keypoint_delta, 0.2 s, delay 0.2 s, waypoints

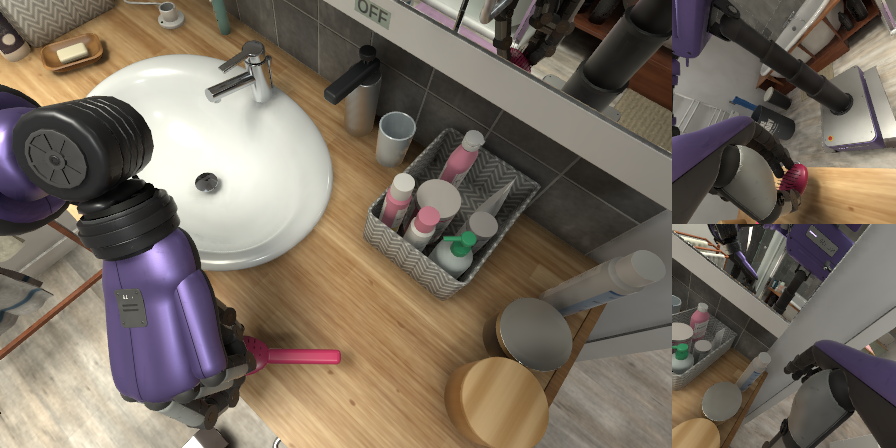R 398 388 10, 0 100 0, 66 0 75, 168, tips 26 -18 216, 37 182 218, 7 183 219, -22 184 213, -49 181 180. L -141 573 60, 36 93 -1, 4 -1 100, 40, tips 26 -49 218, 42 -116 220, 11 -114 219, -17 -71 102, -38 -71 92. Camera 660, 3 90 43, 100 -3 0

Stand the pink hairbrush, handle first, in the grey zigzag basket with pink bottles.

R500500500 L501492503499500481499499510t503472493i497517495m499513495r499496496l500498496
